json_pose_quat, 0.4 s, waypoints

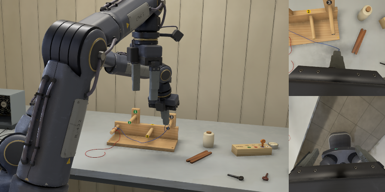R 375 38 1166, 0 0 -100, 0 -100 0, 110. L 623 402 953, 26 23 -94, 68 -73 1, 0. Camera 42 -769 1347, 37 90 -22, 93 -38 2
{"right": {"position": [0.375, 0.038, 1.166], "rotation": [0.000, 1.000, 0.000, -0.001], "gripper": 0.110}, "left": {"position": [0.623, 0.402, 0.953], "rotation": [0.060, -0.915, -0.361, -0.168], "gripper": 0.000}}

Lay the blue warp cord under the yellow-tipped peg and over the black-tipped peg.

{"left": {"position": [0.665, 0.450, 0.971], "rotation": [0.026, -0.804, -0.550, -0.225]}}
